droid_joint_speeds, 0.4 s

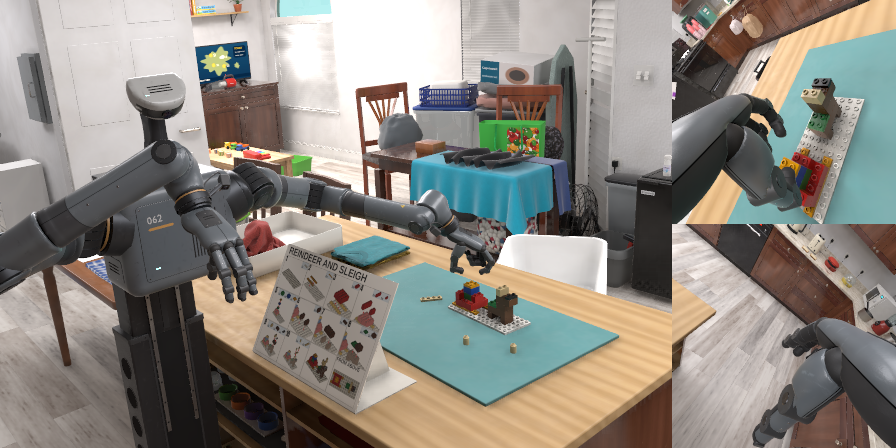R joints 75 67 -39 115 -108 97 -122, 495 -102 409, 0 0 -100, 100 0 0, 96, tips 17 -13 122, 29 106 123, 6 107 125, -18 107 121. L joints -38 63 29 97 49 -53 37, 339 724 128, -2 0 -100, -69 -72 1, 24, tips 17 -18 107, 26 -74 109, 6 -44 75, -13 -40 67. Torso joints 756. Base. Camera 1529 -655 862, -75 58 -30, 63 77 -8

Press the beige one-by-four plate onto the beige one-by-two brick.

[0.00, 0.00, 0.00, 0.00, 0.00, 0.00, 0.00, 0.00, 0.000, 0.000, 0.000, 0.000, 0.000, 0.000, 0.000, 0.000, 0.000, 0.000, 0.000, 0.000, -0.32, -0.09, 0.25, -0.01, 0.74, 0.29, -1.20, 0.75, 0.000, 0.000, 0.000, 0.000, 0.000, 0.000, 0.000, 0.000, 0.000, 0.000, 0.000, 0.000, 0.000, 0.000, 0.000, 0.000]
